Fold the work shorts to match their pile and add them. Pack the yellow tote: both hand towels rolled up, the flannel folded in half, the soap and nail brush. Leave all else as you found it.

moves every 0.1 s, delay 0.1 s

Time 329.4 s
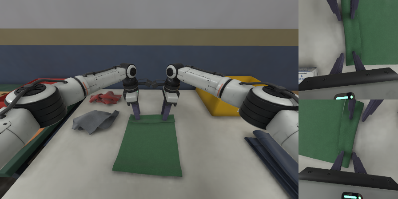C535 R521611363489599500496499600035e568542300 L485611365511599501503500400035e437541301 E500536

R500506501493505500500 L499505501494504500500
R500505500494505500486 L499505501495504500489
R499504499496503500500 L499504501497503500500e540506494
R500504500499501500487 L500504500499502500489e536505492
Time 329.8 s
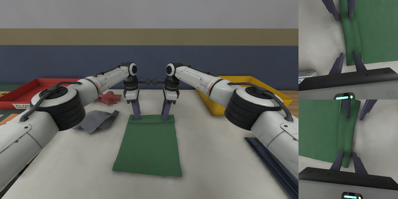C535 R521612363489599491504510599032e558543300 L485612365511599491498491400030e452543300 E500536

L499504499e524504494
R500504502500500500494 L499504499500501501493
hold
R500505501501500500494 L499505501500500501496
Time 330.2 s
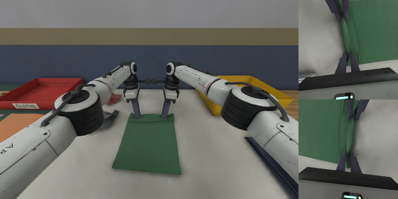C535 R521611363488599490505511599015e556543300 L485611364511599490495490401014e462543298 E500536

Le486500504
R501504501500500500494 L499504502500500500497e476500506
Le474499507
R500505501500500499495
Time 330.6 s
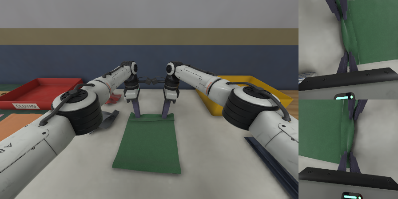C535 R521611363488599491505510599011e557542300 L485611364511599490495490401007e458543299 E500536

R500505501500500500495
R500504500500500500495 L499504502
hold
R500504500501500500500 L499504502501500501500e492501502
